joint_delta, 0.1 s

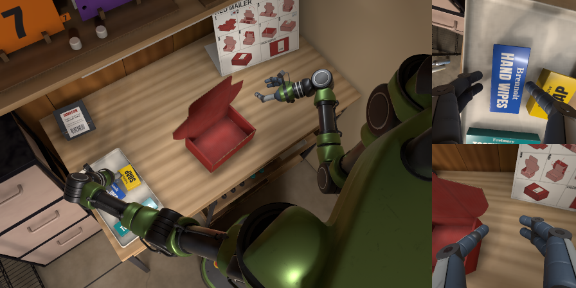R joints 42 -9 110 62 -100 36, 484 -351 996, 76 7 -64, 9 -100 0, 52, tips 0 -35 146, 12 34 147, -12 35 147. L joints 19 29 49 40 -88 65, 621 326 848, 11 0 -99, 1 -100 0, 73, tips 0 46 146, 12 -44 147, -12 -44 147. Torso joints 745. Base. Camera 132 369 2094, 25 -34 -90, -69 -72 8

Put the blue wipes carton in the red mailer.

R499500500500501500501t500500500i500500500m500500500 L500512457501525480500t500500500i500500500m500500500 B500500500
